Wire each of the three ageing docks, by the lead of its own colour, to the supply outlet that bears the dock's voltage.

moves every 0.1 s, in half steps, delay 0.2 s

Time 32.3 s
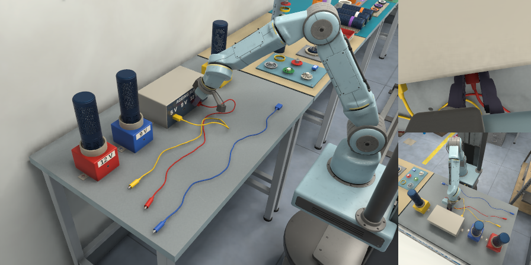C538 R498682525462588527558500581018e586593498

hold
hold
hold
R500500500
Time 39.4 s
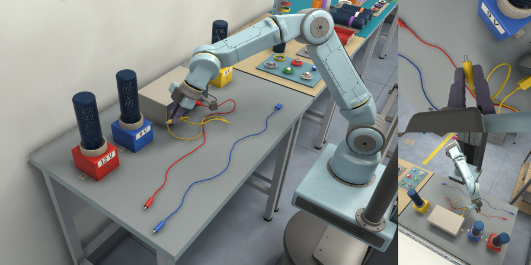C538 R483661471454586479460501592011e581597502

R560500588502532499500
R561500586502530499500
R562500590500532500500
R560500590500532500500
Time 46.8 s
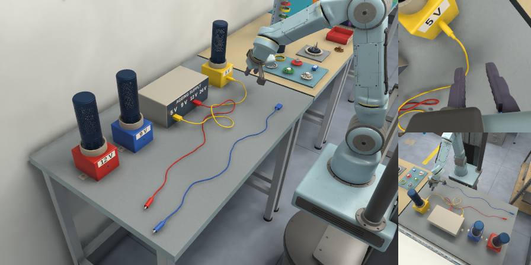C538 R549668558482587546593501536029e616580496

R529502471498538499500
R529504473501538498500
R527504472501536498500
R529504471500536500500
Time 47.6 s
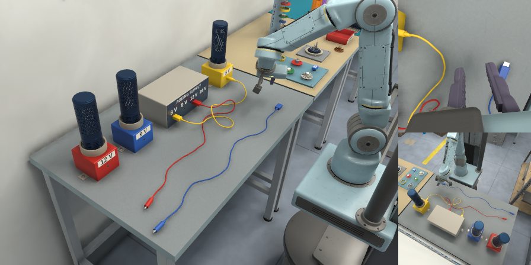C538 R562669545510587548598500479029e618579490

R527516472500538500500
R527522472498536499500
R529526471499532498500
R526526474500522500500
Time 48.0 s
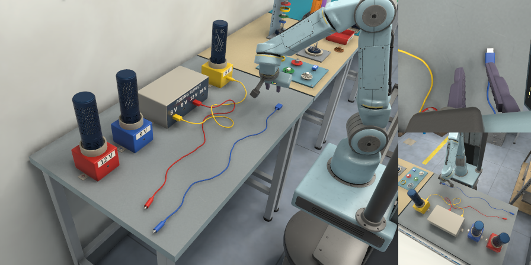C538 R568673538523588542588501452029e617579489

R518522480500512500500
R510514488
R504506495
hold
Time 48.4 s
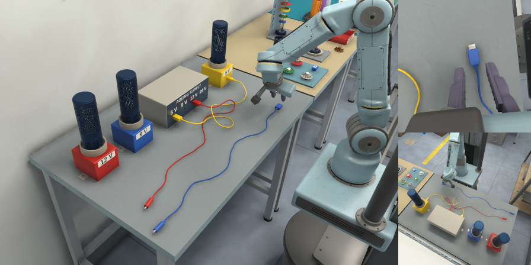C538 R573678533529588539580500440029e615580489

hold
R503506505
R507514510
R510524515
R510530515498498499500
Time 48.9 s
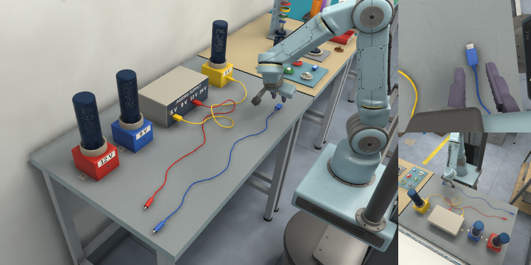C538 R573678533529588539580500440029e615580489

R507532510
R505530505
R502526501
R500520500500500500471
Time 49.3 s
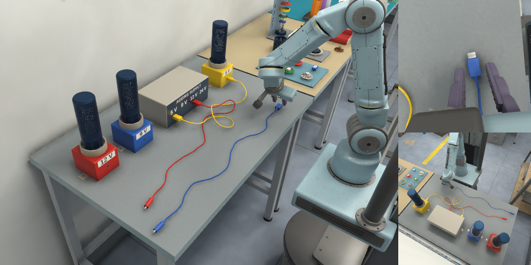C538 R576685536529588538580499441029e611581491

R501510498
hold
R503500497
R505500497
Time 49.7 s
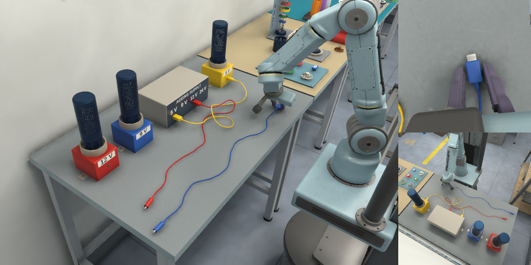C538 R576689536529588538580499441020e607582492

R503500497
hold
hold
hold
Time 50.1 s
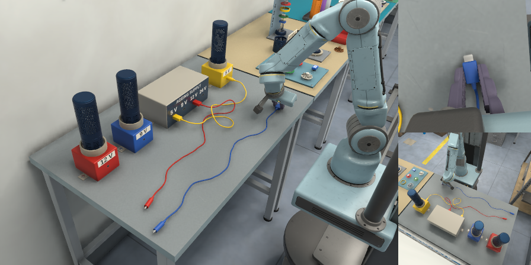C538 R577689536529588538580499441018e608582492

R498490499
R496478499
R490460497
R483444495500496500500
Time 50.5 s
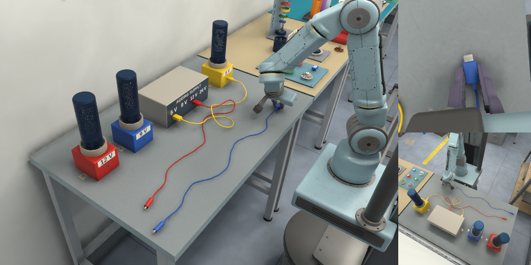C538 R576688536529588538581499441018e608582491

R477434493500484500500
R471434492502472501500
R466444488502468501500
R463452485500466500500
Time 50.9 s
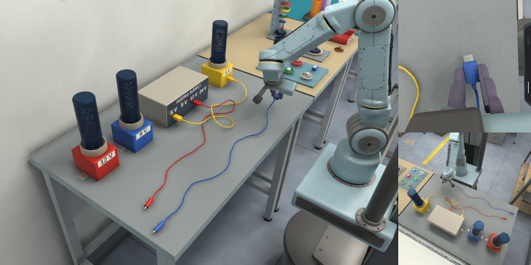C538 R573677535527588539584499445018e616579489

R456460485500464500500
R451466482500464500500
R448474479500464500500
R444480476499464502500
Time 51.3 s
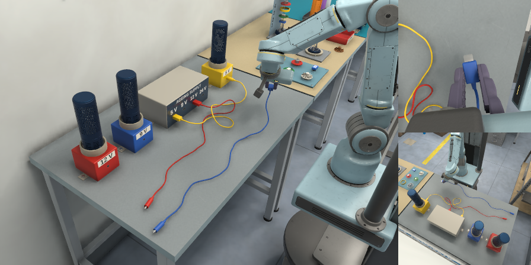C538 R563665531514588546596500472018e623578487

R443486475498464501500
R443492475500464500500
R443496475500464500500
R441500473500464500500
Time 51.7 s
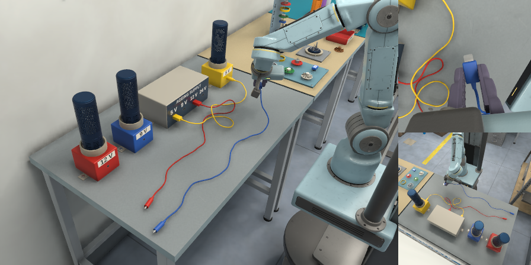C538 R551661526501588547600500499018e622578486

R441500473499464502500
R441500473499466502500
R443500473500466500500
R441504475500464500500
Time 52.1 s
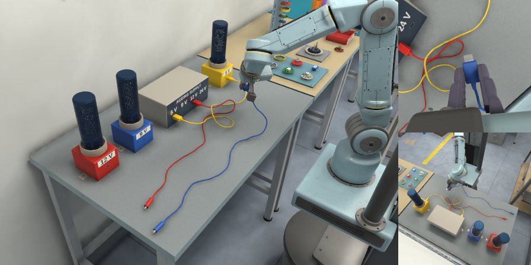C538 R538660520487588546596500527018e617579485

R441504475499464502500
R440506477498464499500
R440508477500464500500
R441512479499464502500
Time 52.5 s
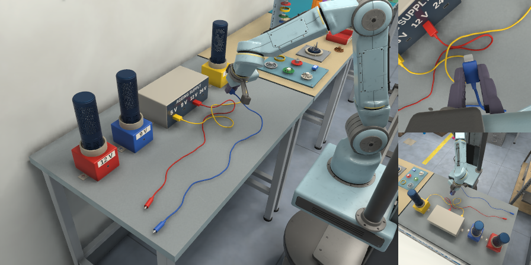C538 R525661514476588541585500552018e611580486

R441516481499464502500
R442520485500466500500
R441528487500472500500
R448530493499482502500
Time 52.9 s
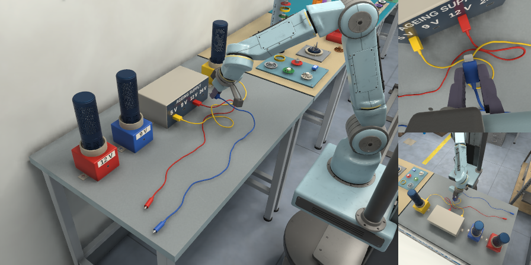C538 R511664510465588532568500573018e604583487

R461526499499490502500
R477516502
R490506499500500500500
hold
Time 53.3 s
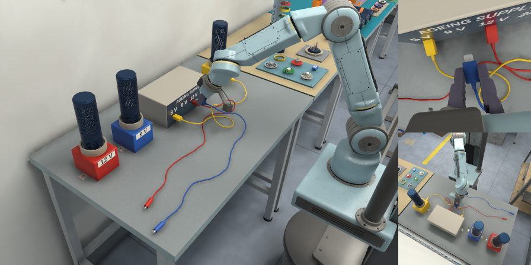C538 R501670509461588528559500581018e594587490

R500500500
hold
R500502500
R498510499
R494518498
R490532497
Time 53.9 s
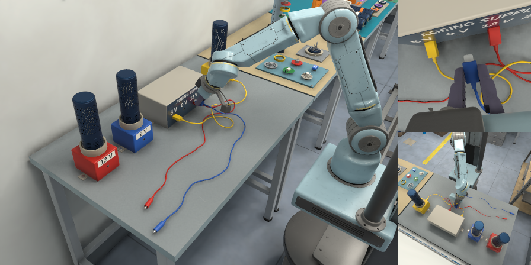C538 R500671509462588528559500581018e593588490

R486542498
R481540501e469520508
R480528505
R478516510
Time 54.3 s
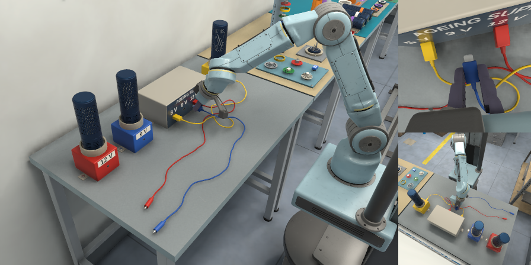C538 R498677508462588528559500581018e588591490

R477506514
R482500513
R487500511
R489500509
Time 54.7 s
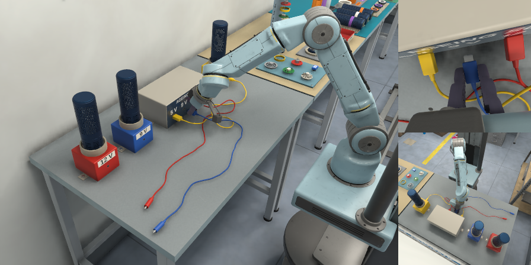C538 R494682510462588528559500581018e583594492

R490500507
R489500509
R486500513
R485500515
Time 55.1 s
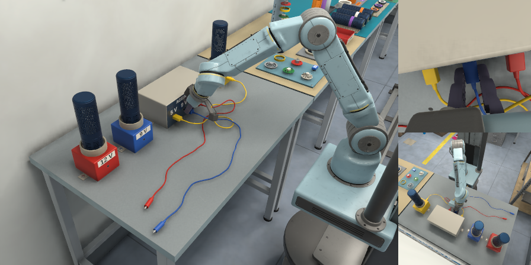C538 R491682512462588528559500581018e581596494

R483500516
hold
hold
R493500509
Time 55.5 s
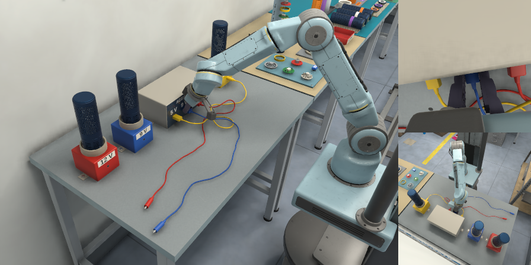C538 R490682513463589527559500581018e580597495

R499500504
R501500502
R502500501
hold
hold
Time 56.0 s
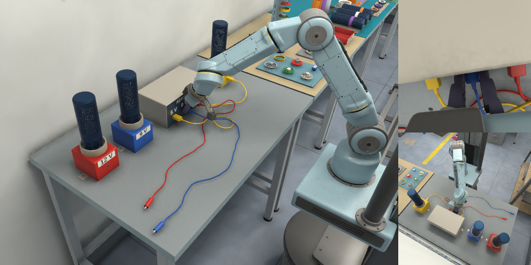C538 R490682513462588527559501581018e581596494

R502500501500500500513
hold
hold
hold
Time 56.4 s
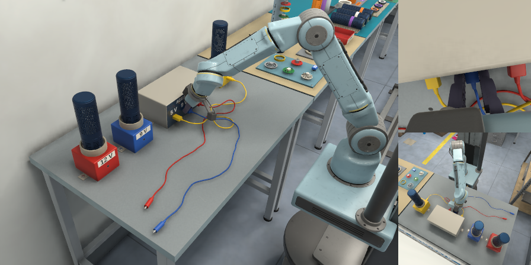C538 R490682513461588528559500581020e581596494

R502498499
R501498496
R501494496
R502486494
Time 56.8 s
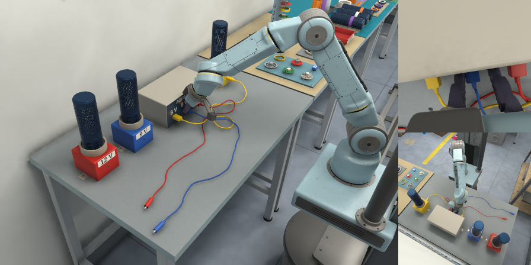C538 R490682513461588527559501581031e581596494

R509468490
R513446483500498500500
R513436470500492500492
R506438456500480500500
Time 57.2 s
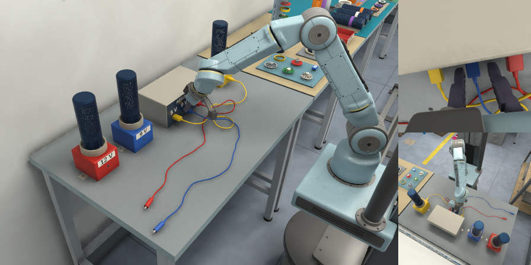C538 R491678512461588528559500581031e583595493

R501448444500470500500
R495462438499466502500
R488476434499464502500
R483486435500462500500
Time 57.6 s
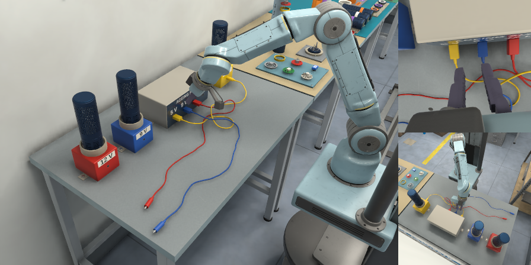C538 R493665502458588522547500588023e590590492

R482492432500462500500
R482496432499462502500
R480500430499462502500
R479500434499462502500
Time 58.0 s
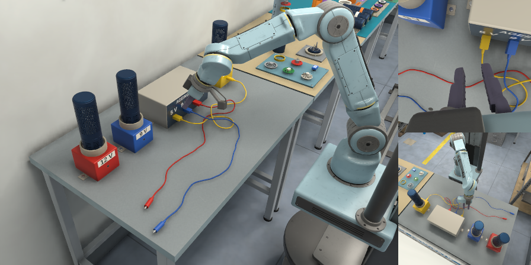C538 R489661488453588510521500598023e590590492

R479500434498462501500
R480500432498462501500
R482500432499462502500
R484500433499462502500
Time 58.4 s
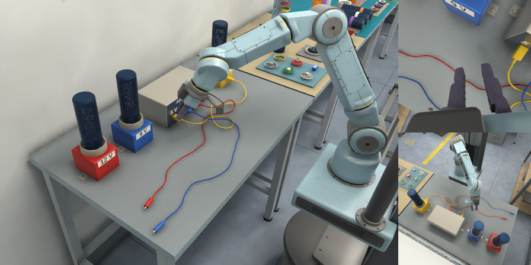C538 R485660473451587495491501600023e586593494

R482500432500462500500
R482500432500464500500
R482500431498462501500
R482502432498462501500
